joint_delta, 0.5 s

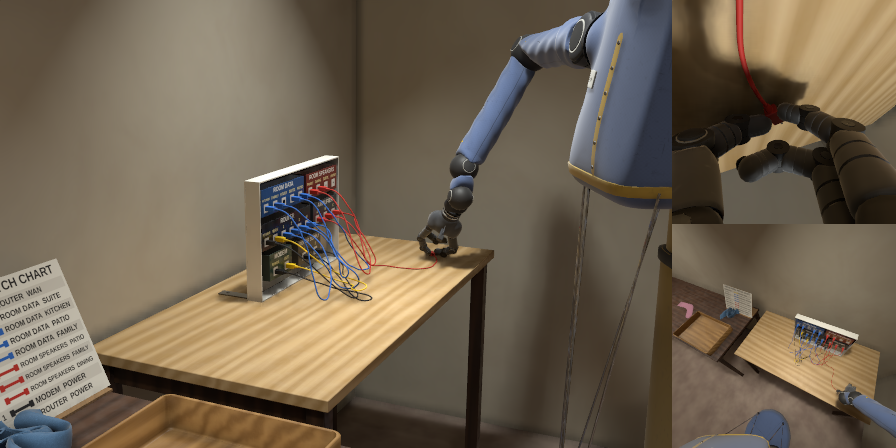R joints 15 89 -72 110 -22 -56 114, 396 -808 847, 24 -58 -77, 88 -21 44, 0, tips 0 -26 166, 15 1 171, -15 -25 119. Torso joints 920. Base. Camera 826 1847 1573, -4 -97 -23, -100 4 0

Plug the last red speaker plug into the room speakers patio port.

R507526511528465502526500t500514494i500476483m500500500 B500500500
